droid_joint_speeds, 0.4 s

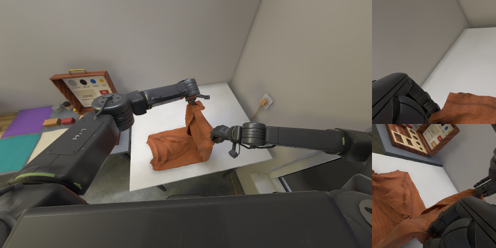R joints 63 69 -97 136 -146 46 -137, 371 -157 1045, 0 -1 -100, 75 66 0, 1, tips 13 37 105, 18 50 106, 3 51 105, -11 45 102, -23 46 92. L joints 74 2 -93 62 43 -60 66, 623 -69 1045, 0 0 -100, -99 14 0, 1, tips 12 -26 105, 17 -41 105, 2 -39 106, -11 -38 102, -24 -40 92. Torso joints 912. Base. Head -3 56. Camera 125 -4 1570, 55 -3 -83, -5 -100 0

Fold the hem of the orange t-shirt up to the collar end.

[-0.03, -0.18, 0.06, 0.10, -0.11, 0.26, 0.22, 1.00, 0.000, 0.000, 0.000, 0.000, 0.000, 0.000, 0.000, 0.000, 0.000, 0.000, 0.000, 0.000, 0.000, 0.000, 0.000, 0.03, 0.15, 0.01, 0.21, 0.02, -0.03, -0.02, 1.00, 0.000, 0.000, 0.000, 0.000, 0.000, 0.000, 0.000, 0.000, 0.000, 0.000, 0.000, 0.000, 0.000, 0.000, 0.000, 0.000, 0.000, 0.000, 0.000, 0.00, 0.00]
